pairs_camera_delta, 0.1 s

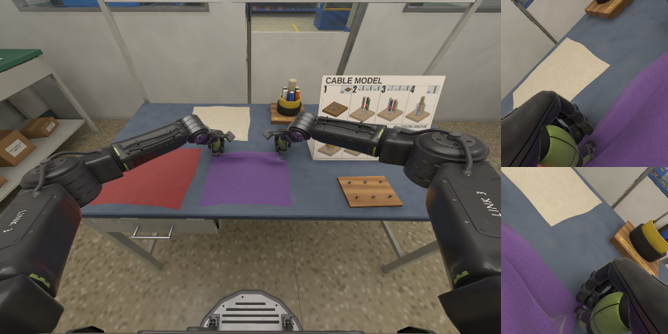R 119 -62 740, 1 66 75, -21 -73 65, 6, tips 16 39 122, 21 59 124, 4 62 124, -12 59 122, -28 60 109. L -126 -57 735, 1 65 76, -20 75 -63, 9, tips 16 -37 122, 21 -60 124, 4 -62 125, -13 -58 122, -27 -60 109. Base. Head 0 48. Camera 1322, 0 -67 -74

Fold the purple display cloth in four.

R: position x=+0 y=+5 z=+3 rotation rx=-0.5 ry=+0.1 rz=-0.2 grip=+18 thumb thumb_x=-1 thumb_y=-14 thumb_z=+3 index index_x=+1 index_y=+8 index_z=+2 middle middle_x=+0 middle_y=+3 middle_z=+1 ring ring_x=+0 ring_y=+7 ring_z=+0 little little_x=+0 little_y=+7 little_z=+0 | L: position x=-1 y=+4 z=+3 rotation rx=-0.5 ry=-0.2 rz=+0.1 grip=+6 thumb thumb_x=+0 thumb_y=+5 thumb_z=+2 index index_x=+0 index_y=-2 index_z=+0 middle middle_x=+0 middle_y=+0 middle_z=+1 ring ring_x=+0 ring_y=+0 ring_z=+0 little little_x=+0 little_y=+0 little_z=+0 | base forward=+0 left=+0 turn_left=+0.0
